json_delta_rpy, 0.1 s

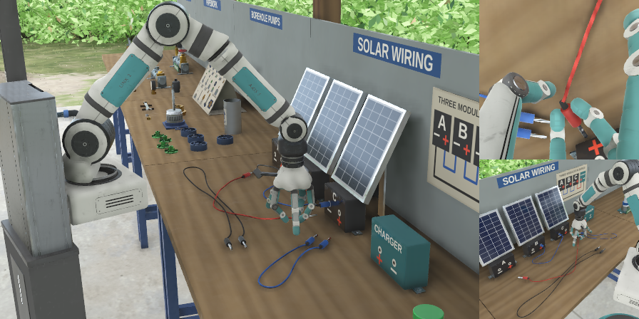R 517 -250 48, 0 0 -100, 97 -23 0, 25, tips 0 -20 145, 98 -32 141, 14 16 146, -13 15 146, -104 -34 137. Base. Camera -402 -1512 719, 49 82 -31, 85 -52 -3

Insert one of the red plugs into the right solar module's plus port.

{"arm": {"position": {"x": 10.5, "y": -6.0, "z": 0.5}, "rotation": {"roll": 0.0, "pitch": 0.1, "yaw": 0.4}, "grip": 0.14}}
